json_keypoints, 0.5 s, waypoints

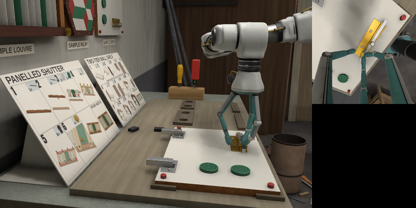R 448 -68 61, 0 1 -100, -88 48 0, 21, tips 0 -38 200, 7 1 197, -5 1 197. Base. Camera 956 596 360, -33 -91 -23, -94 34 1
{"arm": {"points": [447.8, -68.2, 181.0, 466.2, -77.5, 61.0, 430.1, -57.6, 61.0], "thumb": [0.0, -38.0, 199.8], "index": [7.5, 1.3, 196.8], "middle": [-5.2, 1.5, 196.9]}, "base": [0.0, 0.0, 0.000]}

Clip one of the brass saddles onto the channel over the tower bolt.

{"arm": {"points": [449.9, -69.7, 195.2, 468.4, -80.1, 75.3, 431.6, -59.7, 75.2], "thumb": [0.0, -38.2, 199.8], "index": [5.9, 3.0, 199.1], "middle": [-6.0, 3.4, 199.6]}, "base": [-0.1, 0.0, 0.000]}
